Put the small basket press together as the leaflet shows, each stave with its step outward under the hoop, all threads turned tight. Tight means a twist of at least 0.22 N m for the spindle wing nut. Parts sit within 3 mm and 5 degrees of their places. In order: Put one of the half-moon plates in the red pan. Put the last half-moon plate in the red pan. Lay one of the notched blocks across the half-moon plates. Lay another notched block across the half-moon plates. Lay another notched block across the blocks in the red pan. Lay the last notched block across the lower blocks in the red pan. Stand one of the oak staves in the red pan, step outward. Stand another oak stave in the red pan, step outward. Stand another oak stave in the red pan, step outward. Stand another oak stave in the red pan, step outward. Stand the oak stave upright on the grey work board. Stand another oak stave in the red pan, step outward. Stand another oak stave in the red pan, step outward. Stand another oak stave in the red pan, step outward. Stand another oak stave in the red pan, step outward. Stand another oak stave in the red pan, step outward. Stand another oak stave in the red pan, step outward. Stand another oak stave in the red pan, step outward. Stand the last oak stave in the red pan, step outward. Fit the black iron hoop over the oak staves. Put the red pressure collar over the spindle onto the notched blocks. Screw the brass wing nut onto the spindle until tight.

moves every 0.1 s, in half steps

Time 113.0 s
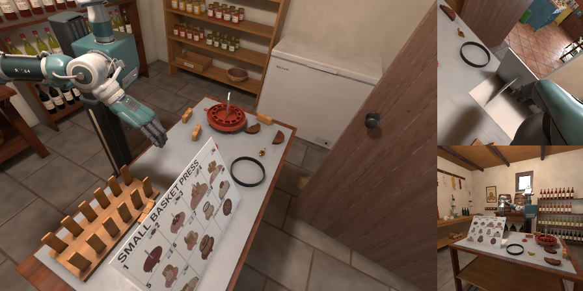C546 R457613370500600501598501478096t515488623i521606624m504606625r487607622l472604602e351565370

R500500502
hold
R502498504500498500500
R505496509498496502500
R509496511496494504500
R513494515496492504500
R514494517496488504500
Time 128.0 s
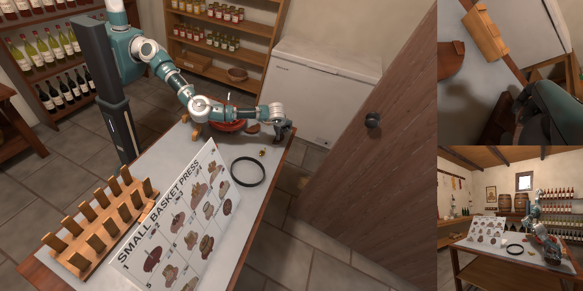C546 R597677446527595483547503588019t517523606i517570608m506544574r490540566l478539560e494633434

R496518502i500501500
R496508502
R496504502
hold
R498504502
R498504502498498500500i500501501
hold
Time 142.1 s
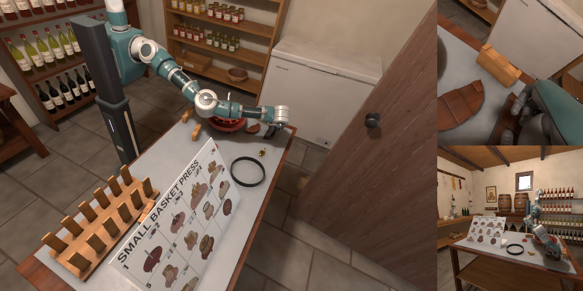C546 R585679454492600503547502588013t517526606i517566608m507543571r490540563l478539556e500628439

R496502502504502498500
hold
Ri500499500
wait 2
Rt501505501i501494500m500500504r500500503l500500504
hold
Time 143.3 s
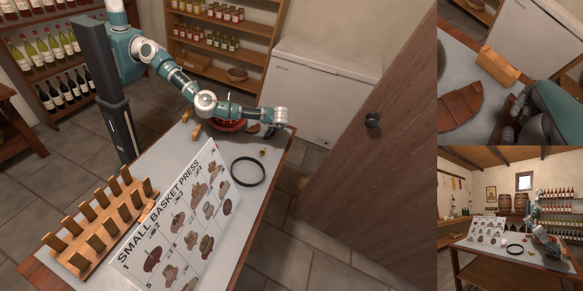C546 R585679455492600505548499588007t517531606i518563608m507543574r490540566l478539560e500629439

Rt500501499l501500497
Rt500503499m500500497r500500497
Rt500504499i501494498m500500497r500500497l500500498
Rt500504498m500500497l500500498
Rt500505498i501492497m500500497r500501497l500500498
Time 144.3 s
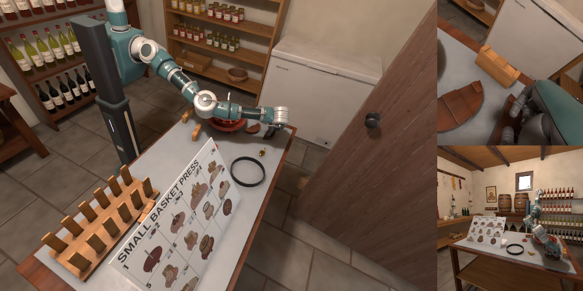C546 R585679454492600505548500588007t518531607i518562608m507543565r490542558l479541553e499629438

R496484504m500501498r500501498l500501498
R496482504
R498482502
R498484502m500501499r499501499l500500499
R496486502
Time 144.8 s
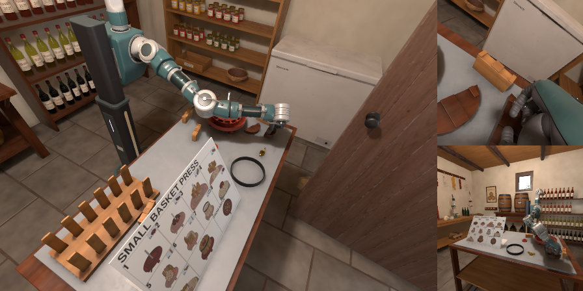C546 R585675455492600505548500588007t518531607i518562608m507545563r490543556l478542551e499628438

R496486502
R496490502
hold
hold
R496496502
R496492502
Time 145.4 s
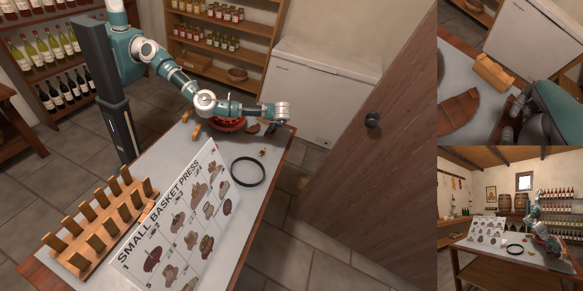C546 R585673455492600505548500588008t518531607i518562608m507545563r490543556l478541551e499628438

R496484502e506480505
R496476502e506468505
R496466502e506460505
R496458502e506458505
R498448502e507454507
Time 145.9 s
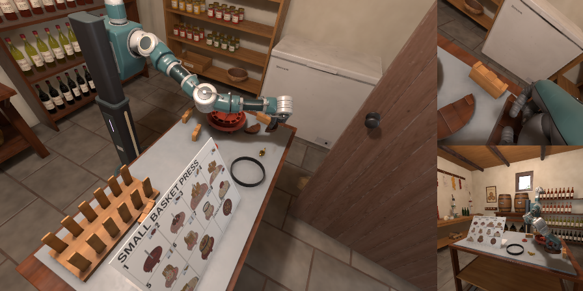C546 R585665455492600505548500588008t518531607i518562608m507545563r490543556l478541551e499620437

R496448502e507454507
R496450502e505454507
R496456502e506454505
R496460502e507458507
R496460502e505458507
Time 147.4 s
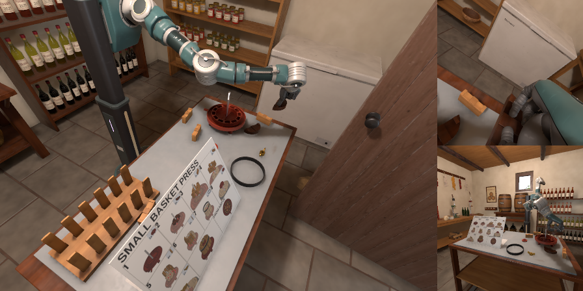C546 R585631455492600505548500588008t518531607i518562608m507545563r490543556l478541551e499587437

R496458502e507456507
R496458502e507458507
R496460502e507458507
R496462504e507458507
R496460504e507458507
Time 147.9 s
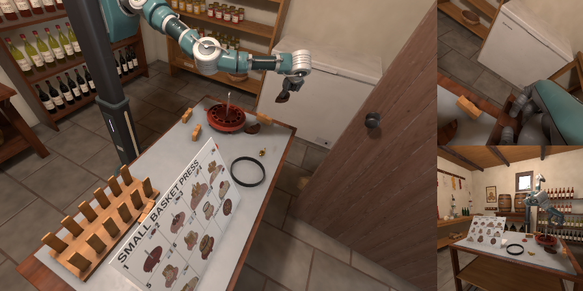C546 R585621455492600505548500588008t518531607i518562608m507545563r490543556l478541551e499577437

R496462502e507460507
R496464502e507462507
R496466502e507464509
R496470502e507462509
R494480501e507468509
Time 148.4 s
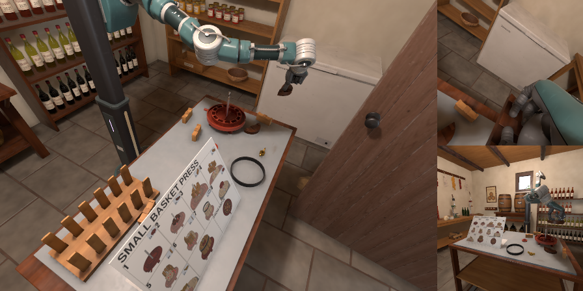C546 R585612455492600504548500588008t518531607i518562608m507545563r490543556l478541551e499568437

R494490501t499507496e507482509
Re507492507
hold
hold
hold
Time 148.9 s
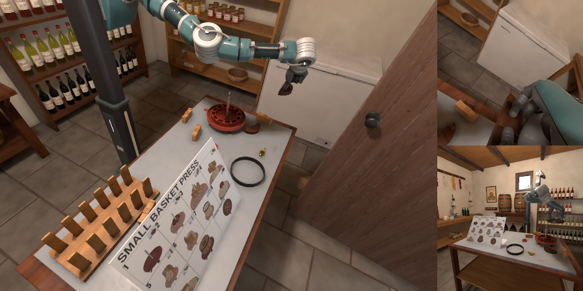C546 R585612455492600505548500588008t517531607i518562608m507545563r490543556l478541551e499566437

R483508506
R467524511
R442546519
R421564525502498498500
R407578526
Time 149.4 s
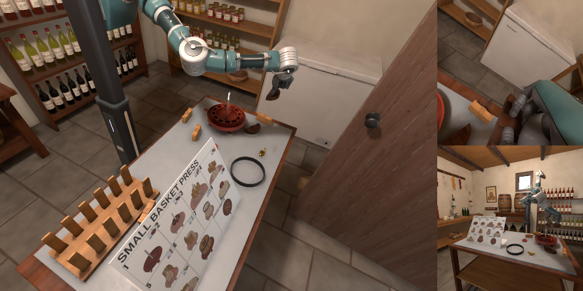C546 R572623458493600505547499588008t517531607i518562608m507545563r490543556l478541551e488576431

R403582529e418556474
R405584529
R407582530
R407584530
R407582530
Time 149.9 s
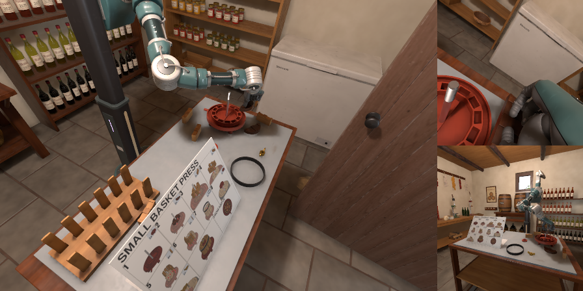C546 R547646466493600505547499588008t517531607i518562608m507545563r490543556l478541551e464590426

R415576528
R429568526
R454548518
R477528510
R491512505
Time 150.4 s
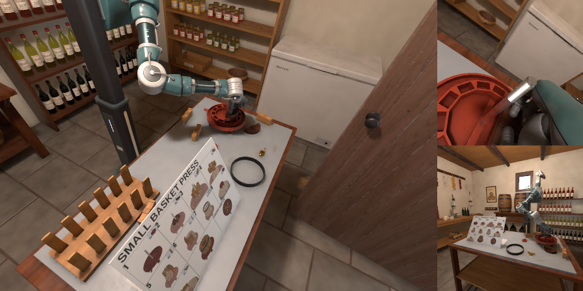C546 R534659470493600505547499588008t517531607i518562608m507545563r490543556l478541551e451597427

hold
hold
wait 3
R502498502
hold
hold
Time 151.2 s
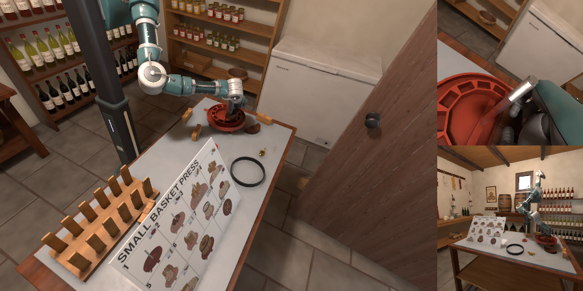C546 R534660470493600505547499588008t517531607i518562608m507545563r490543556l478541551e451597427

hold
R498506504502498502500
R497512506504498504500
R497512506504500504500
R493506505502500504500
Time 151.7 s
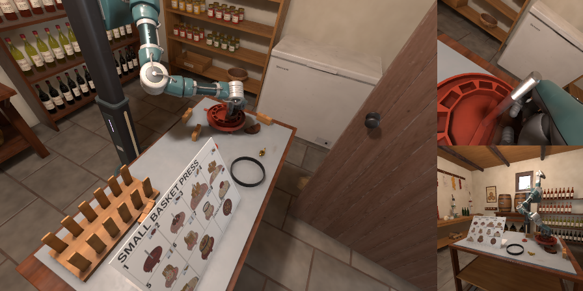C546 R534662471490599507546498589008t517531607i518562608m507545563r490543556l478541551e452598429

R492504503502500502500
R494502503
R498504504
R498508504
R498514502
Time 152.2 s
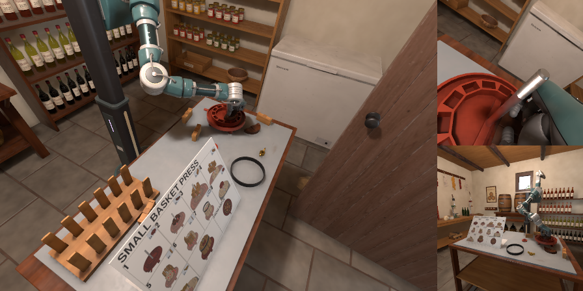C546 R533664471490599508546498589008t517531607i518562608m507545563r490543556l478541551e452599429

R498516502
R500518502
R500518502
R500516502
R498510502
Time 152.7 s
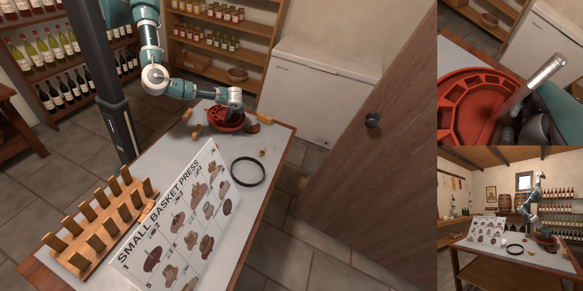C546 R533668471489599508546498589008t517531607i518562608m507545563r490543556l478541551e452600431

R498504502
hold
R500500502
hold
Rt500505498i501492497
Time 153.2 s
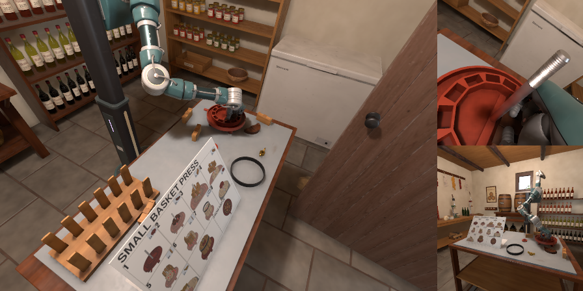C546 R533669471490599508546498589007t517531606i518562608m507545563r490543556l478541551e452601431

Rt500502499i500497499
R498496502t500499500i500501500
R498494502t500498500
R498492502t500497501i500503500
R500488502t500494501i500506500m500499503r500499502l500499501
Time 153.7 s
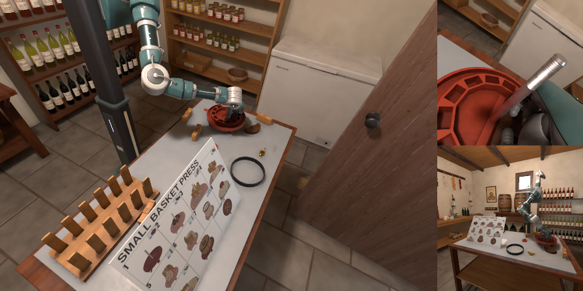C546 R533668471490599508546498589011t517529607i518564609m507545563r490543556l478541551e452600431

R502482500t500494500i499508499m500499506r500497504l500499503
R508468497t500495500r500498506l501497504
R519458494498504500500t500498499m500500506r500500504l501499505
R543468486498514500500m500500506r500500503
R568486478498524498500r500500502l500500503
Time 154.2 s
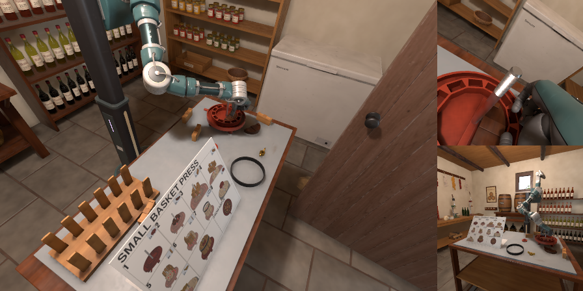C546 R540660468491599508552498585019t517523606i517571608m507544572r490541563l478539557e455598429

R589512474498536498500r500500502
R595532475496542498500r500500502l500500502
R589546476496542498500r500500502
R574548481496536496500
R547538488496524496500l501500501
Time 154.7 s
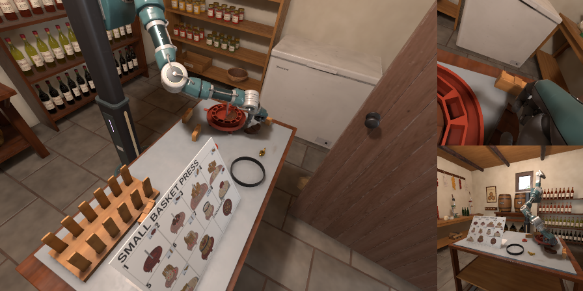C546 R563670462495599509578499563019t517523606i517571608m507544574r490541565l478539559e468601438

R522524496496512498500r500500501
R506512499
hold
hold
hold
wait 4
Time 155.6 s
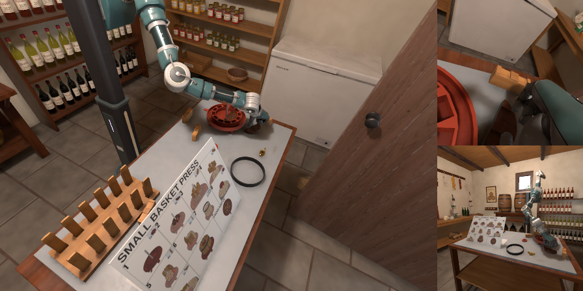C546 R565672461496600507579499561019t517523606i517571608m507544574r490541566l479539560e471601440

R496510502500502500500
R496522502500504500500
R496528502500504500500
R498526502500504500500
R498518502
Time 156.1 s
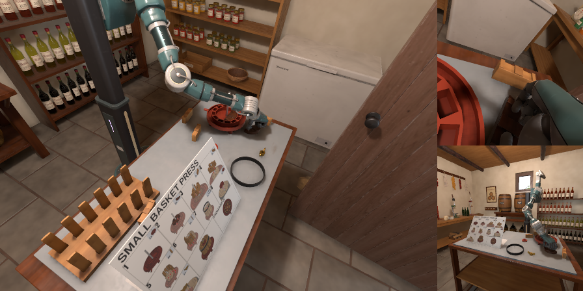C546 R564678461496600508581499559019t517523606i517571608m507544574r490541566l479539560e471603443

R498508502
R498502502
R498504502
hold
hold
R498502500t499500501
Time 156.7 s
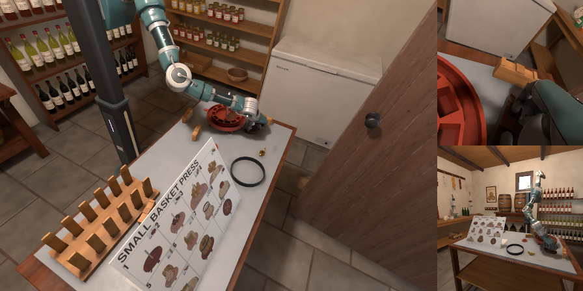C546 R565679461496600507581499558019t517523606i517571608m507544574r490541566l479539560e472604443

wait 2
Rt500505500i501495500
Rt500511500i501489500
Rt500511500i501489500
Rt500501500i500499499
Rt500501499i500498498m500500498r500500498l500500498
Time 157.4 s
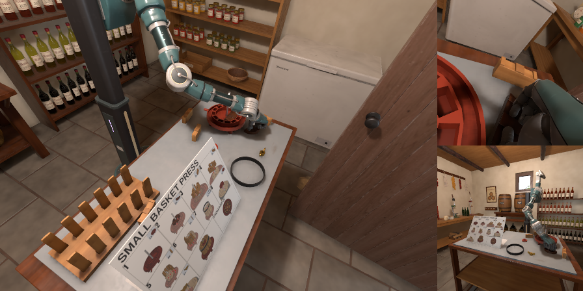C546 R565679461496600507581499558008t517531607i518563608m507544574r490541566l479539560e472604443

Rt501505497i501495497m500500497r500500497
Rt501507497i501493497m500500497r500500497l501500497
R496498502t501508497i501492497m500500497r500500497
Rm500500497r500500497l501501497
Rm500500497
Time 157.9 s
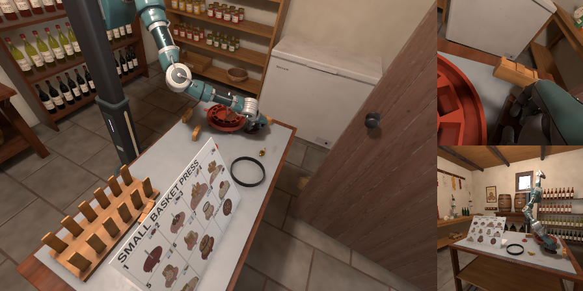C546 R564679461496600508581499558007t518531606i518563607m507544569r490541562l479539556e471604443

Rm500500497r500500497l500500498
R498498502m500500497l500500498
R498496502
R498492502m500500497r500501497l500501498
R498486502
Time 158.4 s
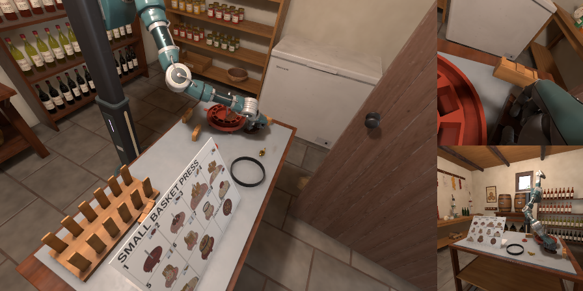C546 R564679461496600508581499558007t518531606i518562607m507544565r490541559l479540553e471604443

R498484502
R498482502m500501499r500501499l500501499
R498480502
R496474504
R487456507500504500500r499501499e484484472
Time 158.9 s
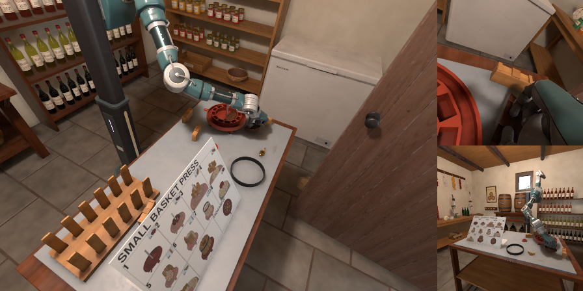C546 R564674461496600508581499558007t518531606i518562607m507545563r490542557l478541551e470602440

R475426510500510500500
R461402514500516500500
R448388519500522500500
R442384523500526500500
R439384525502530500500e440490474
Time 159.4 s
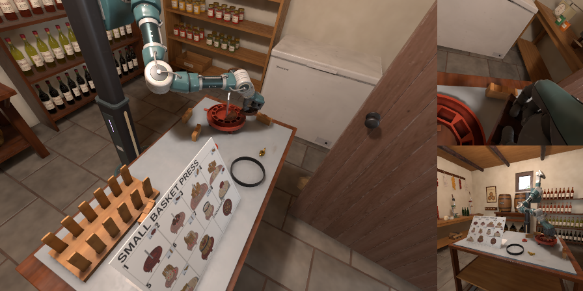C546 R555652464497600507588499547007t518531606i518562607m507545563r489543556l478542551e455596427

R439390525502536500500
R439398525500542502500
R439422527500548502500
R437456526500556502500
R439484527502562502500
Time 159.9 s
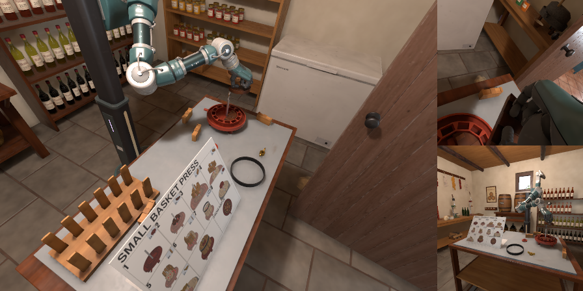C546 R537626471501600508600498505007t518531606i518562607m507545563r489543556l478542551e442599428

R443496525502568502500
R452500522500572502500
R458502520500572502500
R464502519500570502500
R466504517500570502500
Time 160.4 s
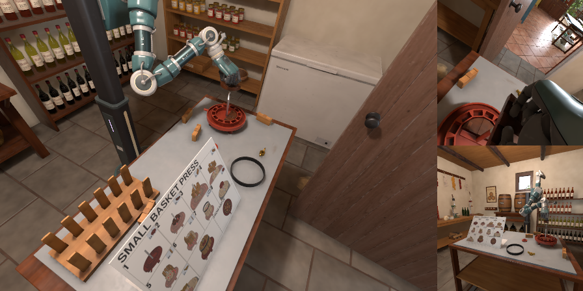C546 R525625475506600507583498444007t518531606i518562607m507545563r489543556l478542551e439613443

R475502514500564502500
R481502512500552502500
R487502509500542502500e513540598
R489502507500538502500e494552650
R487504509500546502500e495544684
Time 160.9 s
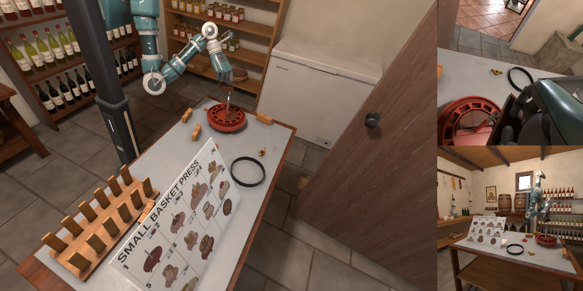C546 R521625477509599504548499413007t518531606i518562607m507545563r489543556l478542551e441624468

R483510510498560504500e507524687
R485532511500568504500e512506652
R491558509500570504500
R494590503500568502500e505494559
R496614504498568500500e503496530
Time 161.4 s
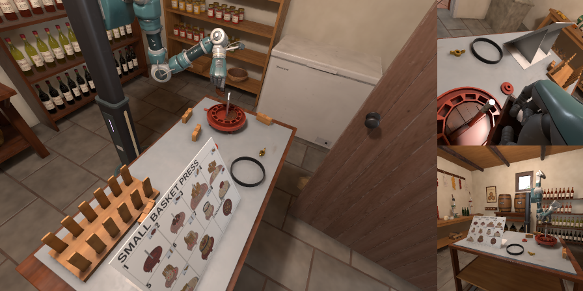C546 R518634479508600499497499400007t518531607i518562607m507545563r489543556l478542551e442626502

R496618502498560500500e509498509
R500608500500550500500e519500494
R504578496502532500500e519500490
R505544494502516500500e515500493
R502518496
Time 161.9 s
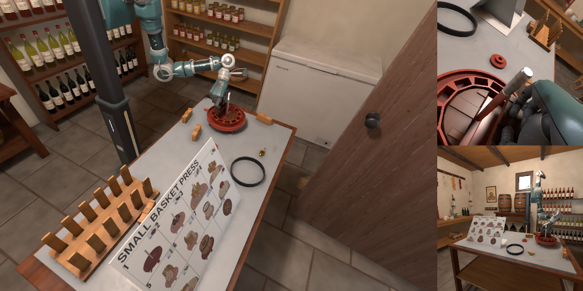C546 R519661478506600495455498411007t518531607i518562607m507545563r489543556l478542551e445626502

hold
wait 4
R498498498
hold
R498498498
Rt499508496
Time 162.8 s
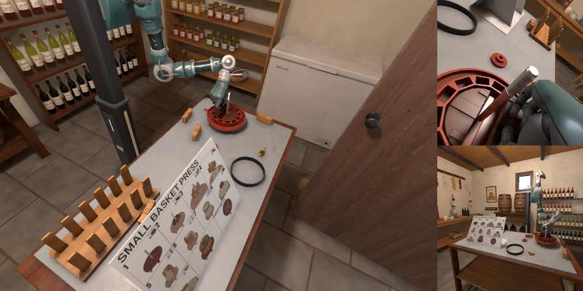C546 R519662478506600495454499411007t518531607i518562607m507545563r489543556l478542551e445626502

hold
R500498498498500498500
R504498496498498496500
R509498493499496494500
R509498493501496492500
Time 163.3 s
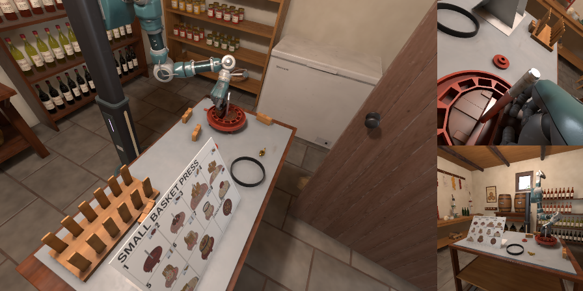C546 R520662477508600495455499411007t516531606i518562607m507545563r489543556l478542551e445626501

R504500496501498494500
R502502498
R502504498
R500506498
R498510500
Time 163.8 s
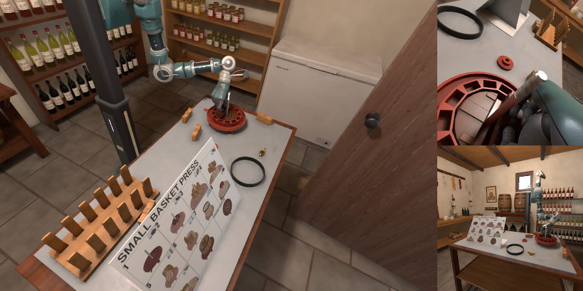C546 R522663476511599495456500410007t516531606i518562607m507545563r489543556l478542551e445626501

R496514500
R498516500
R498518500
R498518500
R496514500
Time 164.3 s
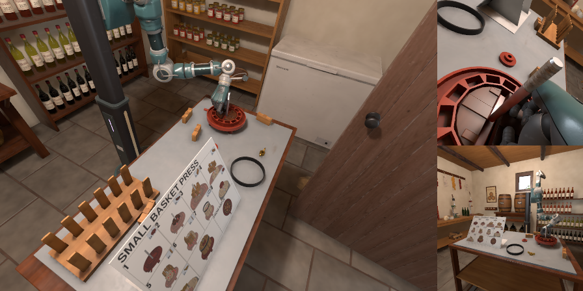C546 R522668476511599495456500410007t516531606i518562607m507545563r489543556l478542551e445626501

R496510500
hold
hold
R498504498
R498500498
R496490500
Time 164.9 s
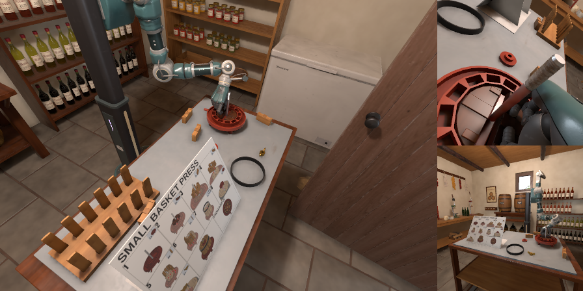C546 R522668476511599495456500410007t516531606i518563607m507545563r489543556l478542551e445626501

R496480500
R496474500
R498474500
R498480500t502508496
R498486500
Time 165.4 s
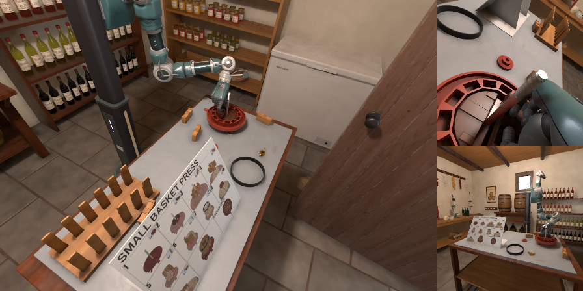C546 R522663476511599495456501410007t516531606i518563607m507545563r489543556l478542551e445626501

hold
hold
hold
R496498500502500502500
R496498500502500504500
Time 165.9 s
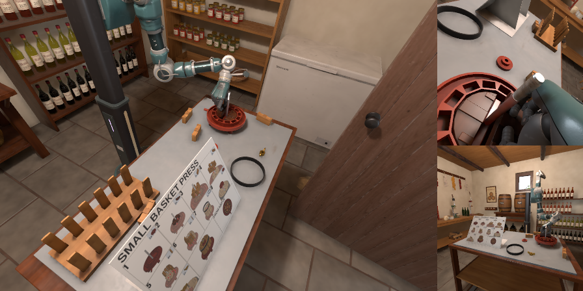C546 R522662476510599496456501410007t517531606i518563607m507545563r489543556l478542551e445626502

R494498501505502507500
R492498501507502511500
R494498501505502509500
R496500502503502506500
Re507498509
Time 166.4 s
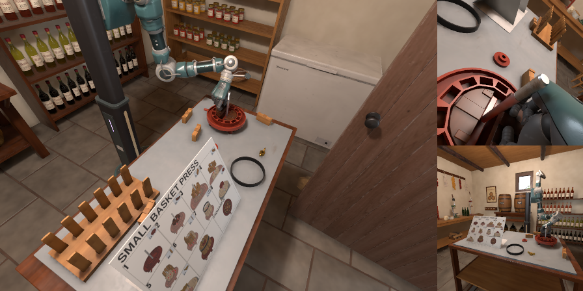C546 R521662477503600500454501411007t517531606i518563607m507545563r489543556l478542551e448626502

R496498500
hold
hold
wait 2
R502502496500498502500
R505504494e513496509
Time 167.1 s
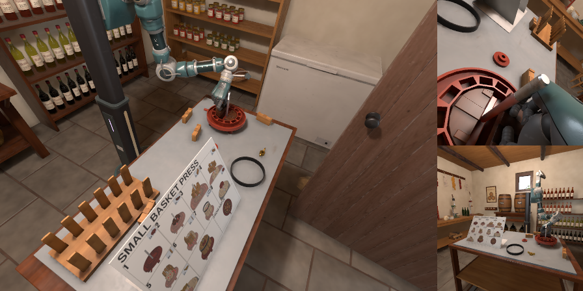C546 R521662477503600499455501411007t517531606i518563607m507545563r489543556l478542551e448625503

R504504496e510494519
R502502498e508496519
R500504500
R498508500
R498512500
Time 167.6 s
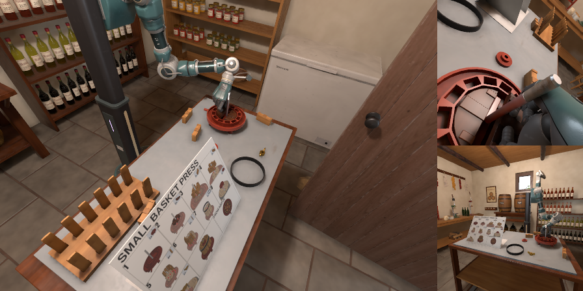C546 R522664476502600500455501411007t517531606i518563607m507545563r489543556l478542551e449625506

R496516498
R496518498
R498518500
R498514500
R498510500500500500500
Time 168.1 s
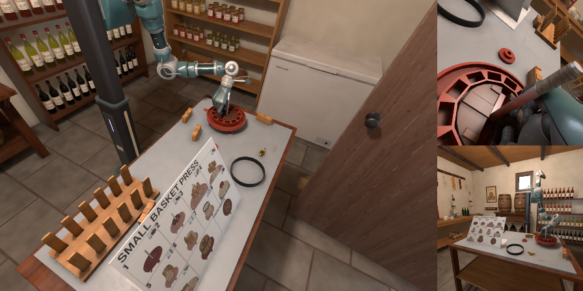C546 R522669476502600499455500411007t518531606i518563607m507545563r489543556l478542551e449625506

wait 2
Rt500506497i501494497
R498498500t500502499i500498499
R498496500t500499500i500501500
R498492500t500498500
R496486500t500497501i500502500
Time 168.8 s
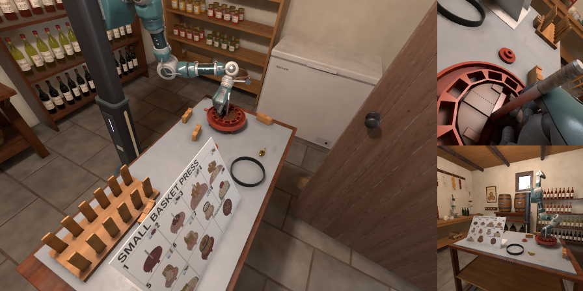C546 R522669476502600499455500411008t517531606i518563607m507545563r489543556l478542551e449625506

R496478500t499495501i499505500m500499503r500499502l500499502
R492458503500498500500m500499506r500499504l501497503
R487436507500496500500t500497499r501497505l501498505e501496514
R493410507500492500500m500500506r500499506e510494521
R507394509500486500500m499500505e527488537
